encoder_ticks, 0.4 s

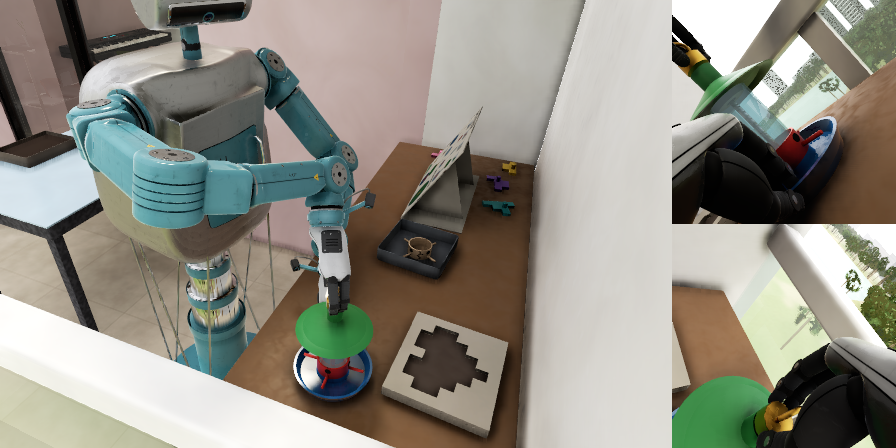R joints 101 27 -107 104 65 -100 134, 496 -176 202, 0 1 -100, 55 -84 -1, 23, tips 15 27 124, 23 64 125, 7 65 126. L joints 45 15 -83 82 -8 -16 56, 452 -113 22, 28 -41 -87, -49 72 -50, 0, tips 15 -41 124, 20 -55 125, 4 -57 125. Torso joints 352. Base. Camera 767 -711 757, -38 74 -55, 88 47 3
3196,2356,831,3231,2788,908,3572,23,15,27,124,23,64,125,7,65,126,2561,2223,1100,2980,1952,1863,2680,0,15,-41,124,20,-55,125,4,-57,125,352,0,0,2048

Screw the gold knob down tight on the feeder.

3241,2191,721,2910,3154,854,3938,8,16,41,120,23,58,123,6,59,123,2564,2223,1098,2982,1954,1860,2680,0,18,-62,114,20,-39,119,4,-49,122,351,0,0,2048
